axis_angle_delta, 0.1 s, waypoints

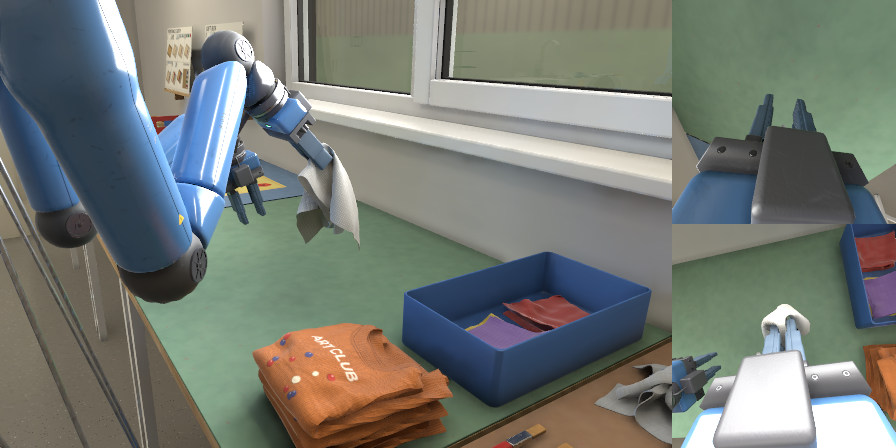R 496 48 1029, 68 0 -73, 0 -100 0, 9. L 468 278 876, 30 0 -95, -95 1 -30, 31. Base. Camera 38 -713 1209, 52 80 -32, 84 -54 0

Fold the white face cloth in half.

right position: 0.2 -0.1 -0.6; gripper: 0.4
left position: 0.0 0.1 0.0
base: 0.0 0.0 0.0
